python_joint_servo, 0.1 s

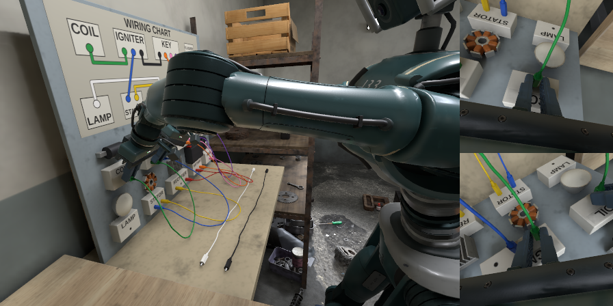R joints 91 9 -92 54 -97 49 -128, 697 19 225, 53 38 -76, -6 91 41, 13. L joints 104 22 -113 69 79 -55 58, 690 148 226, 58 2 -82, -7 100 -3, 13. Torso joints 462. Base. Camera 201 580 471, 37 -87 -32, -93 -37 -6
right.servo_j([1.581, 0.158, -1.610, 0.948, -1.695, 0.847, -2.228])
right.gripper.move(0.013)
left.servo_j([1.809, 0.389, -1.971, 1.202, 1.384, -0.963, 1.018])
left.gripper.move(0.013)
torso.move(0.462)
base.move(0.000, 0.000, 0.000)

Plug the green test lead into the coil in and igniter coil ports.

right.servo_j([1.582, 0.166, -1.613, 0.964, -1.700, 0.847, -2.215])
right.gripper.move(0.028)
left.servo_j([1.811, 0.393, -1.972, 1.214, 1.379, -0.965, 1.027])
left.gripper.move(0.023)
